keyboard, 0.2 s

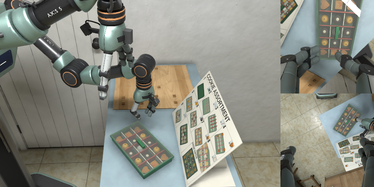R -63 363 521, 0 100 0, 35 0 94, 126, tips 0 -75 146, 12 74 147, -12 74 147. L 11 711 744, 0 100 0, -81 0 -58, 30, tips 0 24 145, 12 -23 147, -12 -23 146. Base. Camera 1741, 0 63 78, 100 0 0

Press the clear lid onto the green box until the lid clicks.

R> w1 L> d4 w13
